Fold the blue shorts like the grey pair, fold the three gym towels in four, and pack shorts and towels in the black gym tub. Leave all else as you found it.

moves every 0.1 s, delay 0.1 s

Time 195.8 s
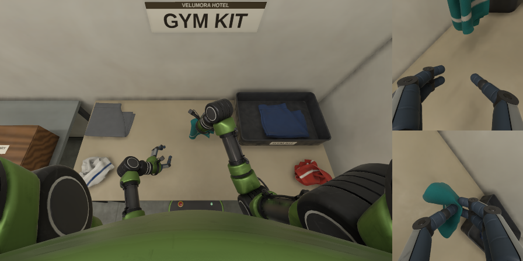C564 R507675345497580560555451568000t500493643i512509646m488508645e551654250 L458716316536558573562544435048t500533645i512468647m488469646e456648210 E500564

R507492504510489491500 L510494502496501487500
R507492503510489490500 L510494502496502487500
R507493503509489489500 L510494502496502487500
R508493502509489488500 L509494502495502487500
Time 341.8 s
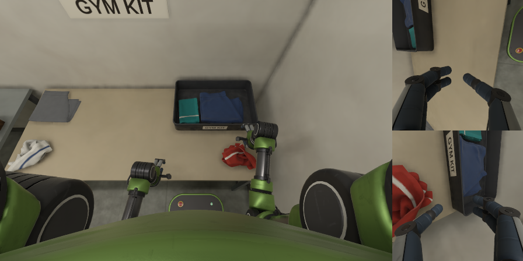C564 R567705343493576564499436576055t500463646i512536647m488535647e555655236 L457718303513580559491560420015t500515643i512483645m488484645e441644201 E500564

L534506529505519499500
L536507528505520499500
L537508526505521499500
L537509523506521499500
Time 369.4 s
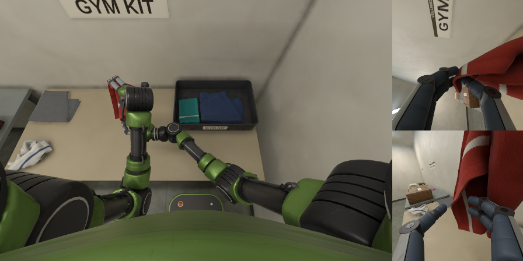C564 R419668347418500557557500582039t500471645i512528647m488527647e532643269 L420623360430514570510599490000t500509646i512493647m488494648e448649255 E500564

R482495513
R489496508
R495497503
hold
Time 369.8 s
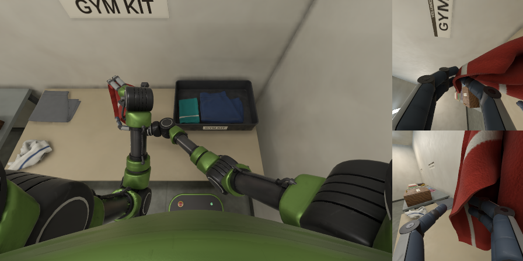C564 R413667351418500557557500582039t500471645i512528647m488527647e526639275 L420623360430514570510599490000t500509646i512493647m488494648e448649254 E500564

hold
hold
hold
hold
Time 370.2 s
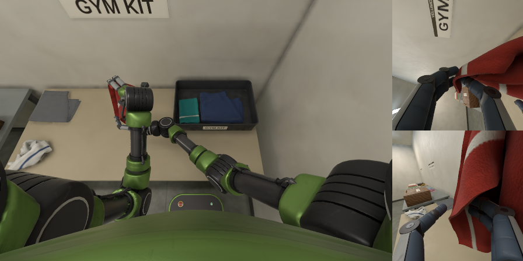C564 R412667352418500557557500582039t500471645i512528647m488527647e525639276 L420623360430514570510599490000t500509646i512493647m488494648e448649254 E500564

hold
Rt500504500i500495500m500495500
Rt500505500i500494500m500494500
Rt500505500
Rt500505500i500494500m500494500
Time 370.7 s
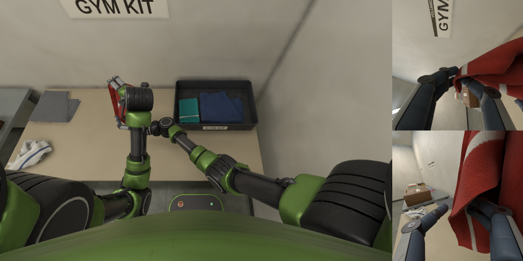C564 R412667352418500557557500582031t500475645i512523647m488523647e525639276 L420623360430514570510599490000t500509646i512493647m488494648e448649254 E500564

Rt500505500i500494500m500494500
Rt500505500i500494500m500494500
Rt500505500i500494500m500494500
Rt500505500i500494500m500494500
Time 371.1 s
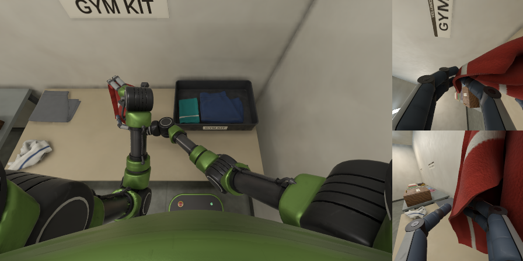C564 R412667352418500557557500582021t500480645i512518647m488517647e525639276 L420623360430514570510599490000t500509646i512493647m488494648e448649254 E500564

Rt500505500i500494500m500494500
Rt500505500i500494500m500494500
Rt500505500i500494500m500494500
Rt500505500i500494499m500494499
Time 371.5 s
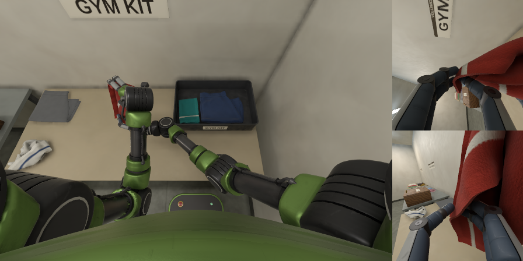C564 R412667352418500557557500582008t500486645i512511647m488511647e525639276 L420623360430514570510599490000t500509646i512493647m488494648e448649254 E500564

Rt500505500i500494499m500494499
Rt500505500i500494500m500494500
Rt500506500i500495500m500494500
Rt500504499i500494499m500494499
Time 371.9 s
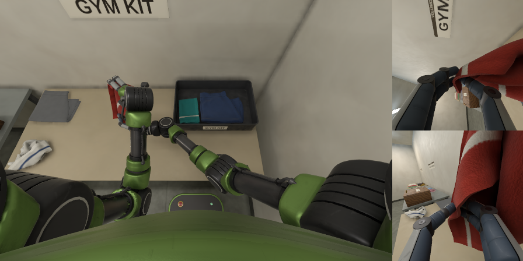C564 R412667352418500557557500582000t500490646i512506647m488506647e525639276 L420623360430514570510599490000t500509646i512494647m488494648e448649254 E500564

Rt500515493i500489495m500488494
Rt500527485i500480489m500478488
Rt500534477i500473484m500471483
Ri500474484
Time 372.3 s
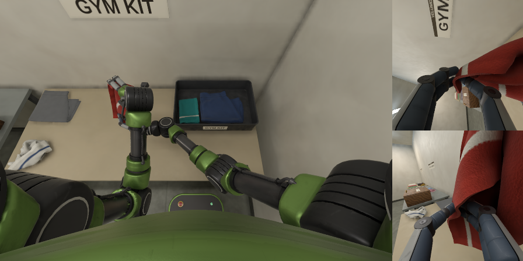C564 R412667352418500557557500582000t500491646i512503647m488505648e525639276 L420623360430514570510599490000t500509646i512494647m488494648e448649254 E500564

Rm500472483
Rt500532479i500475485
hold
hold
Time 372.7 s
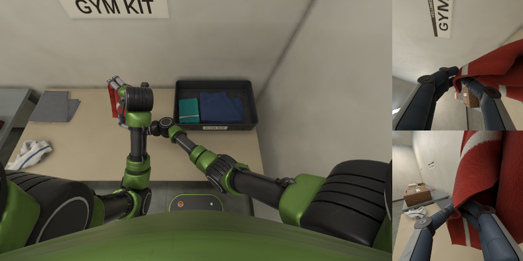C564 R412667352418500557557500582000t500492645i512503647m488505648e525639276 L420623360430514570510599490000t500509646i512494647m488494648e448649254 E500564

hold
hold
hold
hold
hold
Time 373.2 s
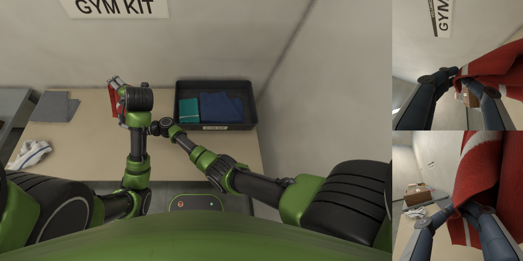C564 R412667352418500557557500582000t500492645i512503647m488505648e525639276 L420623360430514570510599490000t500509646i512494647m488494648e448649254 E500564

hold
hold
hold
hold
hold
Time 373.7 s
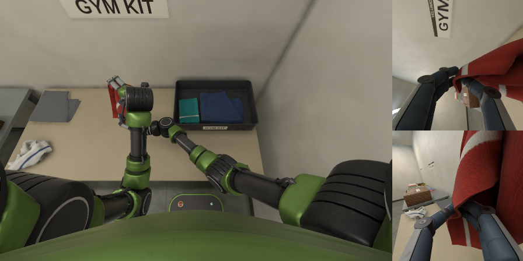C564 R412667352418500557557500582000t500492645i512503647m488505648e525639276 L420623360430514570510599490000t500509646i512494647m488494648e448649254 E500564

R503501498
R504504498
R507509497499500499500
R508512497498499498500
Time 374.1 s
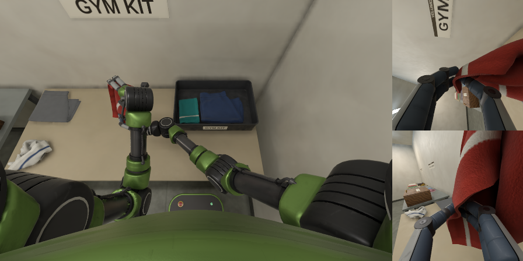C564 R412667352418500557557500582000t500492645i512503647m488505648e525639276 L420623360430514570510599490000t500509646i512494647m488494648e448649254 E500564

R511516497498499497500
R513518497498499497500
R515521497498499496500
R516522496497499496500
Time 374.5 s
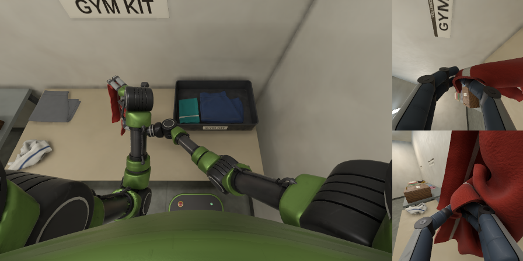C564 R415673351418504557557500582000t500492645i512503647m488505648e527640275 L420623360430514570510599490000t500509646i512494647m488494648e448649254 E500564

R516522496497499496500
R516522496497500496500
R517521496497500495500
R517521495497499495500
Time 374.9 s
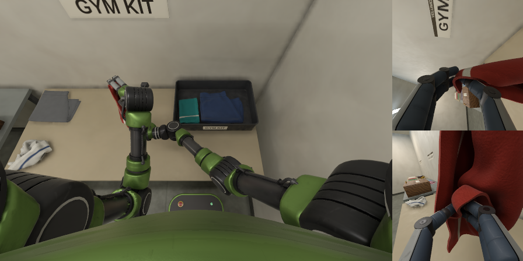C564 R420681350417509556556500583000t500492645i512503647m488505648e529641275 L420623360430514570510599490000t500509646i512494647m488494648e448649254 E500564

R518521495497499496500
R518521495497499496500
R518521496498499496500
R518521495498499496500
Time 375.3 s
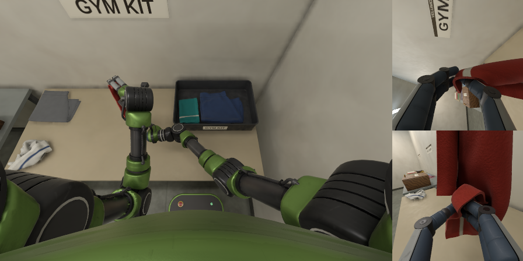C564 R426688349418516554555500583000t500492645i512503647m488505648e532642273 L420623360430514570510599490000t500509646i512494647m488494648e448649254 E500564

R519521495498499496500
R519520495497499496500
R520519495497499496500
R519519495497499496500
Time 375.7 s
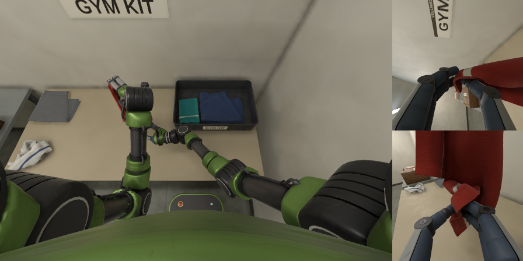C564 R431695348418521553554500584000t500492645i512503647m488505648e534643273 L420623360430514570510599490000t500509646i512494647m488494648e448649254 E500564

R519519495498499496500
R519518495498499496500
R517516495498499497500
R515513495498500498500
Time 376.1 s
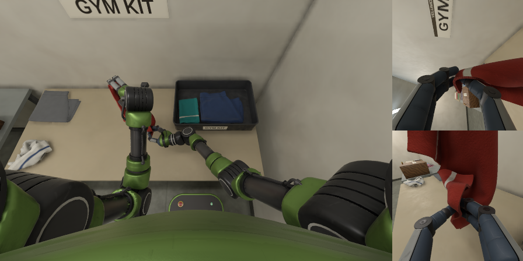C564 R438703346418527551553500585000t500492645i512503647m488505648e536644272 L420623360430514570510599490000t500509646i512494647m488494648e448649254 E500564

R511509497499500498500
R508506497499500498500
R505503498
hold
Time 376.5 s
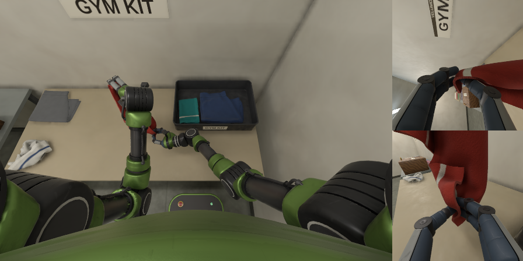C564 R442707345419529550553500585000t500492645i512503647m488505648e538644271 L420623360430514570510599490000t500509646i512494647m488494648e448649254 E500564

hold
hold
hold
hold
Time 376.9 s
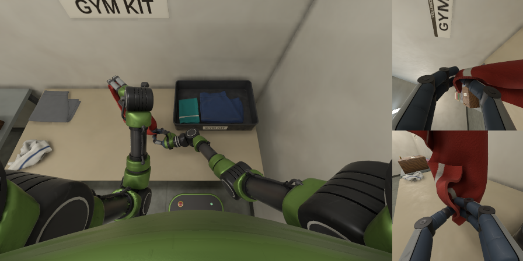C564 R443707345419531550553500585000t500492645i512503647m488505648e538644271 L420623360430514570510599490000t500509646i512494647m488494648e448649254 E500564

hold
hold
hold
hold
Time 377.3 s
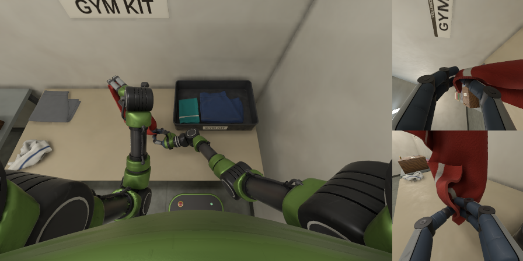C564 R443707345419531550553500585000t500492645i512503647m488505648e538644271 L420623360430514570510599490000t500509646i512494647m488494648e448649254 E500564

hold
hold
hold
hold
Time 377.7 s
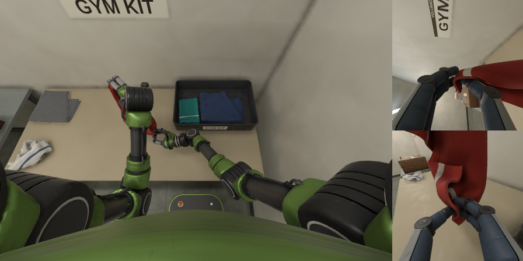C564 R443707345419531550553500585000t500492645i512503647m488505648e538644271 L420623360430514570510599490000t500509646i512494647m488494648e448649254 E500564

hold
hold
hold
hold
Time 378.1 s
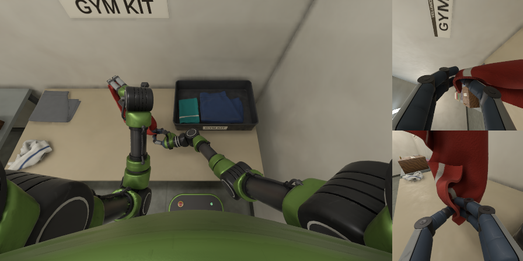C564 R443707345419531550553500585000t500492645i512503647m488505648e538644271 L420623360430514570510599490000t500509646i512494647m488494648e448649254 E500564

Lt500494498i500505498m500506497
Rt500523486i500484490m500481489 Lt500485493i500511495m500513494
Rt500500496i500506498m500503497 Lt500475486i500519490m500521489
Rt500480500i500524500m500521499 Lt500467479i500526485m500528484
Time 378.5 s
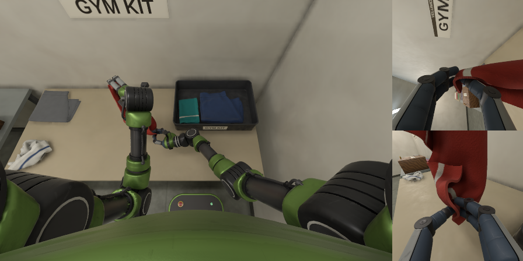C564 R443707345419531550553500585000t500492645i512503647m488505648e538644271 L420623360430514570510599490000t500509646i512494647m488494648e448649254 E500564

Rt500476501m500524500
Rt500475502i500527501m500525500 Lt500469479m500527484
Rt500488500i500514500m500513500
Rt500496500i500506500m500505500
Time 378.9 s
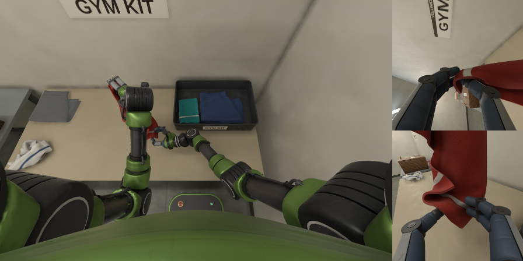C564 R443707345419531550553500585037t500471645i512525647m488526647e538644271 L420623360430514570510599490000t500507645i512496646m488495648e448649254 E500564

hold
hold
Rt500505499i500496499m500496499
Rt500509498i500493499m500493499
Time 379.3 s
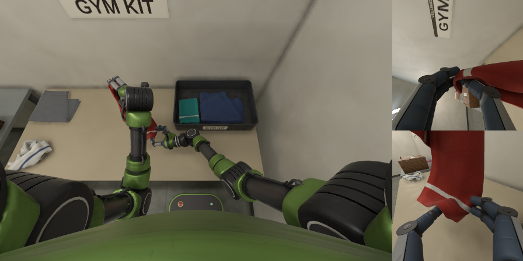C564 R443707345419531550553500585047t500467645i512531647m488532647e538644271 L420623360430514570510599490000t500507645i512496646m488495648e448649254 E500564

Rt500509498i500493499m500493499
Rt500505500i500496500
Ri500498500
hold
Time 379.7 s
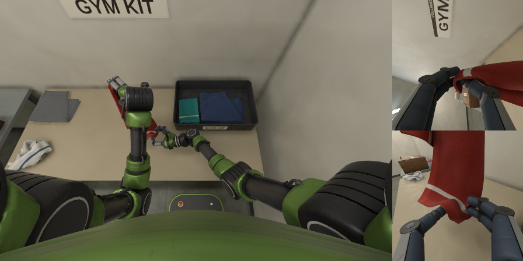C564 R443707345419531550553500585032t500476644i512525646m488525646e538644271 L420623360430514570510599490000t500507645i512496646m488495648e448649254 E500564

hold
Rt500499501m500499501
Ri500500501
hold
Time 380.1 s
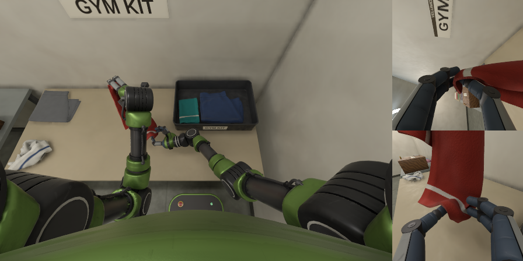C564 R443707345419531550553500585031t500476645i512524646m488524646e538644271 L420623360430514570510599490000t500507645i512496646m488495648e448649254 E500564

hold
Ri500499500
hold
hold
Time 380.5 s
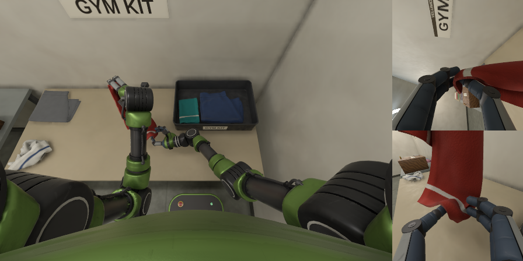C564 R443707345419531550553500585032t500475645i512525647m488524647e538644271 L420623360430514570510599490000t500507645i512496646m488495648e448649254 E500564

hold
hold
hold
hold
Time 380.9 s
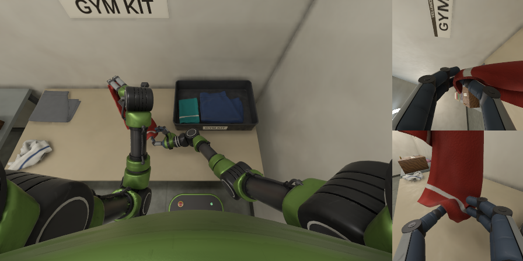C564 R443707345419531550553500585032t500475645i512524646m488524647e538644271 L420623360430514570510599490000t500507645i512496646m488495648e448649254 E500564

hold
hold
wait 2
R503500498 L502499498500502500500
R506500497 L503498498500504500500
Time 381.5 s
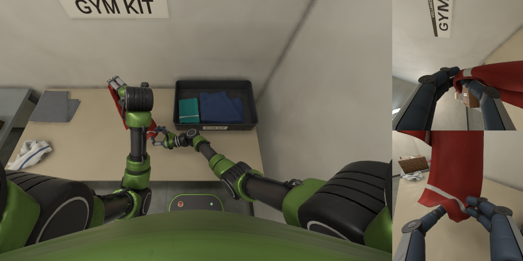C564 R443707345419531550553500585032t500475645i512524646m488524647e538644271 L420623360430514570510599490000t500507645i512496646m488495648e448649254 E500564

R510501495500499500500 L504498498500506500500
R513501493 L505497497500509500500
R516501492500499500500 L506496496500512500500
R519501490500499500500 L507495496500514500500
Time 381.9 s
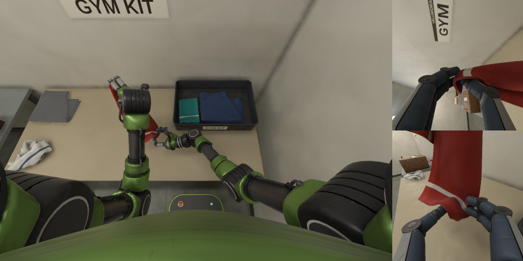C564 R446708344419531550552500585032t500475645i512524646m488524647e540645269 L422622360436514575509599489000t500507645i512496646m488495648e447650253 E500564

R521502489500498500500 L507495496501515500500
R522503490 L508495496501516500500
R522503492 L508496496500516500500
R521503493500499500500 L508495497500516500500
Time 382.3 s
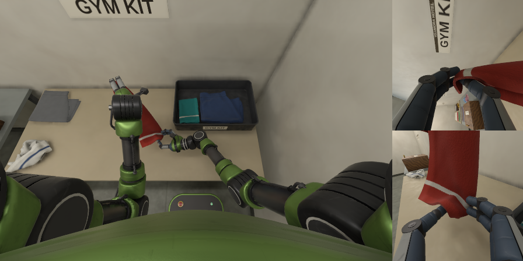C564 R452709341418531548551500586032t500475645i512524646m488524647e544647265 L424621359448514584508599488000t500507645i512496646m488495648e446650247 E500564

R521503493500498500500 L508496497500516500500
R521503493 L508496497501517500500
R521503494500497500500 L508496496501517500500
R521503494t500493500i500507500m500507500 L508496496500516500500
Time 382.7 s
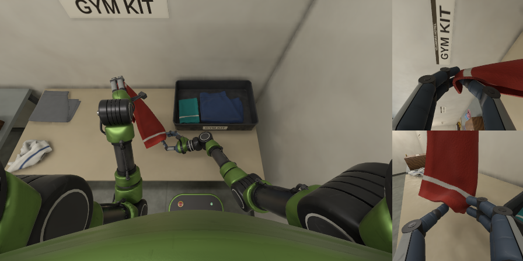C564 R460710339417531547549500587032t500475645i512524646m488524647e547648262 L427620359468514594505599487000t500507645i512496646m488495648e446650244 E500564

R521503495500497500500 L508496496500516501500
R521503494 L507497497500516501500
R521503495500497500500m500503500 L507497497500516500500
R520503495 L508496497500516500500
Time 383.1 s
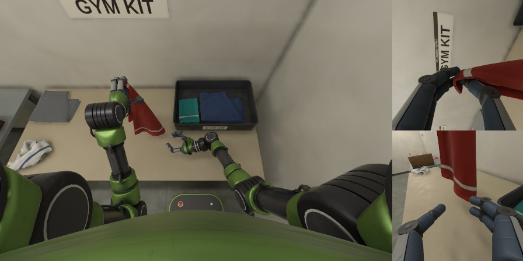C564 R467712337416531544546500589045t500468645i512530647m488530647e550649260 L430619358486514598502599486000t500507645i512496646m488495647e446650241 E500564

R520503496500497501500 L508496497500516500500
R519503497 L508497497500516500500
R518503498500498500500 L506497498500514500500
R515503498500498500500 L505498498500512500500
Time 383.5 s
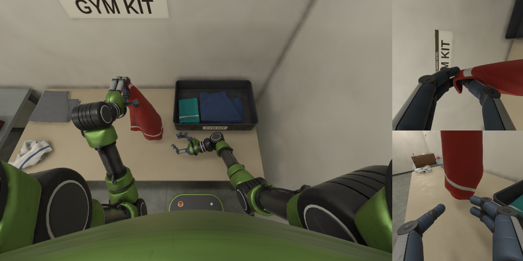C564 R474713336414530541543501590046t500468645i512531647m488531647e551649260 L433618358505514599499599486000t500507645i512496646m488495647e446650242 E500564

R512502498 L504498498500510500500
R508501498 L504498498500507500500
R505500499 L503498498501504500500
hold
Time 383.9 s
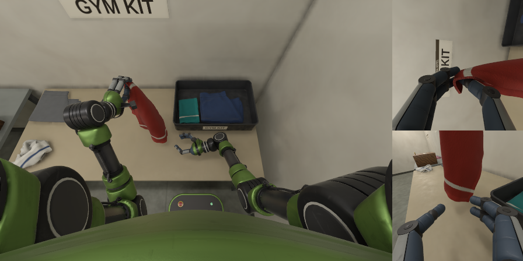C564 R478714336413531540542501591046t500468645i512531647m488531647e552649260 L435617357516514598498599486000t500507645i512496646m488495647e446650244 E500564

hold
hold
L500500499
hold
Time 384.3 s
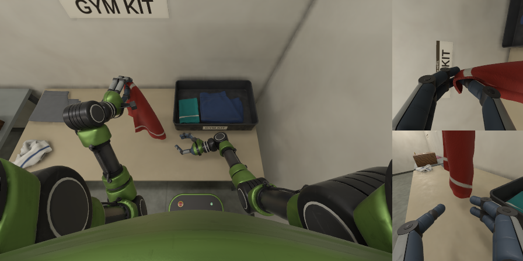C564 R478714336414531540542501591046t500468645i512531647m488531647e552649260 L435617357517513598498599487000t500507645i512496646m488495647e446650244 E500564

hold
hold
hold
hold
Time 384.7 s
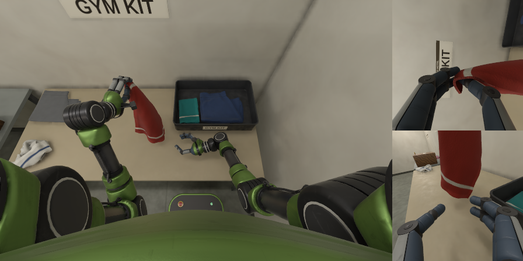C564 R478714336414531540542501591046t500468645i512531647m488531647e552649260 L435618357517513598498599487000t500507645i512496646m488495647e446650244 E500564

hold
hold
hold
hold
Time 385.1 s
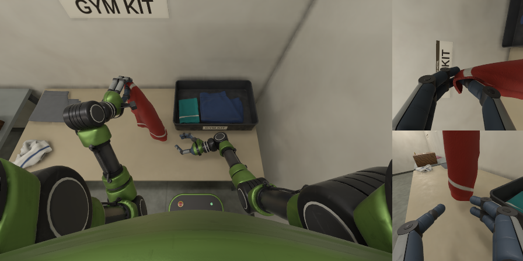C564 R478714336414531540542501591046t500468645i512531647m488531647e552649260 L435618357517513598498599487000t500507645i512496646m488495647e446650244 E500564

hold
hold
hold
hold
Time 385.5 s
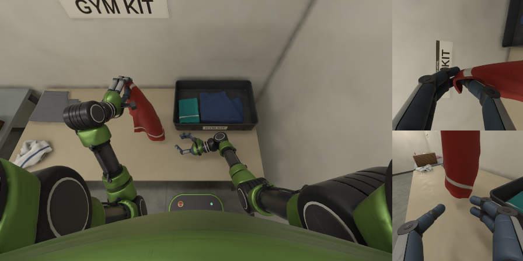C564 R478714336414531540542501591046t500468645i512531647m488531647e552649260 L435618357517513598498599487000t500507645i512496646m488495647e446650244 E500564

hold
hold
hold
hold
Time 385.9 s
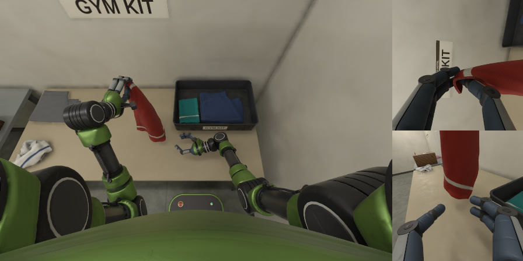C564 R478714336414531540542501591046t500468645i512531647m488531647e552649260 L435618357517513598498599487000t500507645i512496646m488495647e446650244 E500564

hold
hold
hold
hold
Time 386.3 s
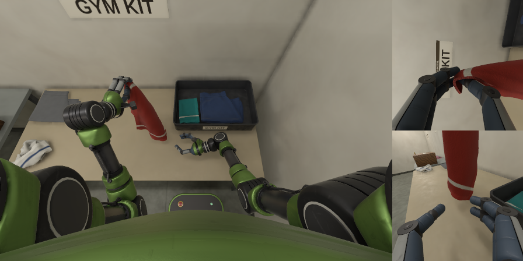C564 R478714336414531540542501591046t500468645i512531647m488531647e552649260 L435618357517513598498599487000t500507645i512496646m488495647e446650244 E500564

hold
hold
hold
hold
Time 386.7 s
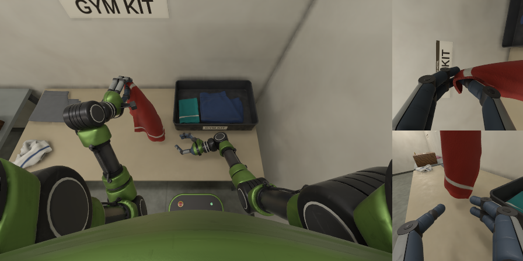C564 R478714336414531540542501591046t500468645i512531647m488531647e552649260 L435618357517513598498599487000t500507645i512496646m488495647e446650244 E500564

hold
hold
hold
hold
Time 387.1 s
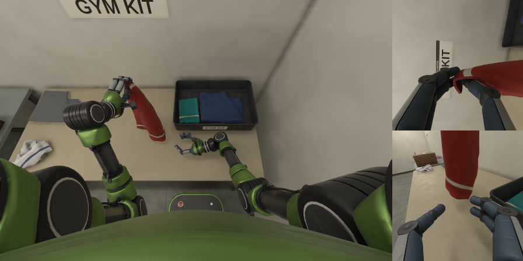C564 R478714336414531540542501591046t500468645i512531647m488531647e552649260 L435618357517513598498599487000t500507645i512496646m488495647e446650244 E500564

hold
hold
hold
hold
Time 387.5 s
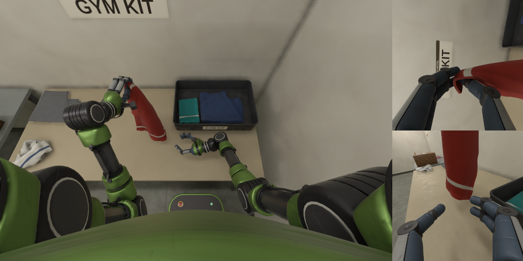C564 R478714336414531540542501591046t500468645i512531647m488531647e552649260 L435618357517513598498599487000t500507645i512496646m488495647e446650244 E500564

hold
hold
hold
hold
